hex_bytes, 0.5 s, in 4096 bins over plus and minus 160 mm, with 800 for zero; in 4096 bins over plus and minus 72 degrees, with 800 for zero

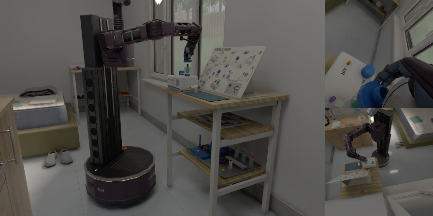R 158 56 1433, 0 100 -1, -17 1 99, 43, tips 12 8 104, 20 63 105, 5 63 105, -9 36 47, -18 35 43. Base. Camera 1024, 0 25 97, 100 1 0

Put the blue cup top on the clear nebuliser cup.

8098008BD7D08237FFA52800800800800800800800800800800800800800800800800800800
